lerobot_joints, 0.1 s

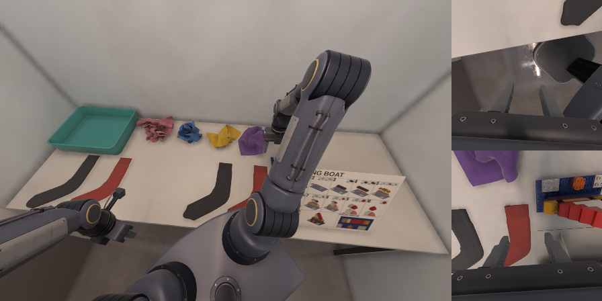R joints 32 22 -17 105 -13 52 -1, 290 -474 175, -16 11 -98, -60 -80 1, 60. L joints -29 14 -25 137 -25 35 -27, 293 198 201, 0 0 -100, -80 -60 0, 44. Torso joints 587. Base. Head -33 55. Camera 33 -40 811, 49 -31 -82, -54 -84 0
{"right_j1.pos": 31.9, "right_j2.pos": 21.5, "right_j3.pos": -16.6, "right_j4.pos": 104.6, "right_j5.pos": -12.6, "right_j6.pos": 51.5, "right_j7.pos": -1.1, "right_grip.pos": 55, "left_j1.pos": -29.0, "left_j2.pos": 13.8, "left_j3.pos": -24.7, "left_j4.pos": 136.7, "left_j5.pos": -25.5, "left_j6.pos": 35.1, "left_j7.pos": -26.6, "left_grip.pos": 40, "t1.pos": 587.4, "forward.pos": 0.0, "left.pos": 0.0, "turn_left.pos": 0.0, "pan.pos": -32.6, "tilt.pos": 54.7}

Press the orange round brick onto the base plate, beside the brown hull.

{"right_j1.pos": 31.0, "right_j2.pos": 20.0, "right_j3.pos": -16.9, "right_j4.pos": 108.8, "right_j5.pos": -13.5, "right_j6.pos": 48.6, "right_j7.pos": 0.3, "right_grip.pos": 55, "left_j1.pos": -28.9, "left_j2.pos": 13.9, "left_j3.pos": -24.7, "left_j4.pos": 136.6, "left_j5.pos": -25.4, "left_j6.pos": 35.1, "left_j7.pos": -26.7, "left_grip.pos": 40, "t1.pos": 587.4, "forward.pos": 0.0, "left.pos": -0.1, "turn_left.pos": 0.0, "pan.pos": -32.5, "tilt.pos": 54.7}
